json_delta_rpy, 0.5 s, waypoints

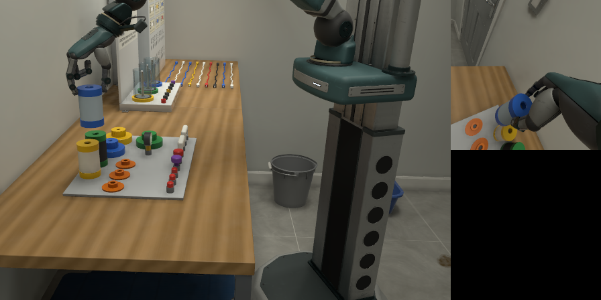R 778 155 255, 0 0 -100, 98 19 0, 32, tips 15 14 124, 15 78 125, 6 45 63. Base. Camera 810 1224 518, -30 -88 -37, -95 31 3

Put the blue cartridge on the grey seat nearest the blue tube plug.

{"arm": {"position": {"x": 0.1, "y": -1.6, "z": 0.8}, "rotation": {"roll": -0.1, "pitch": 0.0, "yaw": -0.1}, "grip": 0.18, "thumb": {"thumb_x": 1.1, "thumb_y": 16.8, "thumb_z": -2.2}, "index": {"index_x": 1.7, "index_y": -16.2, "index_z": -2.1}, "middle": {"middle_x": 0.0, "middle_y": 0.1, "middle_z": 0.0}}, "base": {"forward": -44.1, "left": 2.1, "turn_left": -5.8}}
